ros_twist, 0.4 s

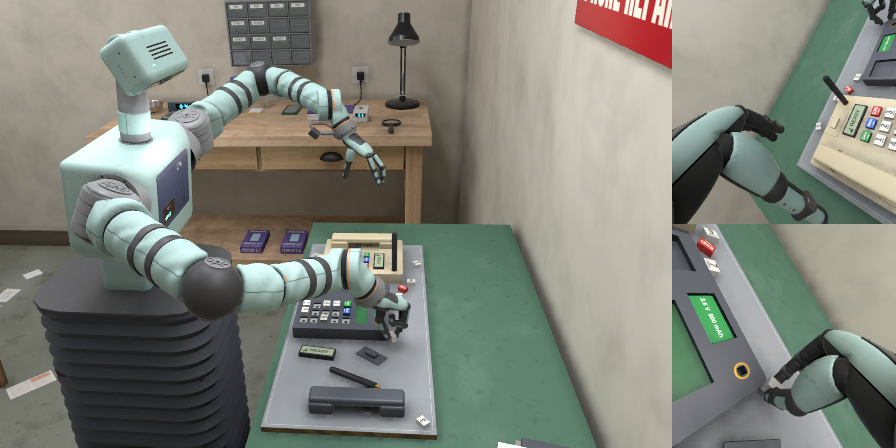R 574 -159 40, 0 0 -100, 93 38 0, 0, tips 13 30 104, 13 48 105, 6 37 54. L 492 253 216, 0 0 -100, -91 42 0, 81, tips 13 10 103, 18 -89 104, 3 -90 105. Base. Camera 578 -1141 756, -10 90 -43, 99 10 -3

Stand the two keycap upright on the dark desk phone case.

right_twist: {linear: {x: -0.078, y: -0.104, z: 0.029}, angular: {x: 0.00, y: 0.00, z: -0.13}}
right_gripper: {position: 0.000}
right_thumb: {thumb_x: 0.000, thumb_y: 0.000, thumb_z: 0.000}
right_index: {index_x: 0.000, index_y: 0.000, index_z: 0.000}
right_middle: {middle_x: 0.000, middle_y: 0.003, middle_z: -0.001}
left_twist: {linear: {x: 0.000, y: 0.001, z: 0.000}, angular: {x: 0.00, y: 0.00, z: 0.00}}
left_gripper: {position: 0.081}
left_thumb: {thumb_x: 0.000, thumb_y: 0.000, thumb_z: 0.000}
left_index: {index_x: 0.000, index_y: 0.000, index_z: 0.000}
left_middle: {middle_x: 0.000, middle_y: 0.000, middle_z: 0.000}
cmd_vel: {linear: {x: 0.000, y: 0.000}, angular: {z: 0.000}}
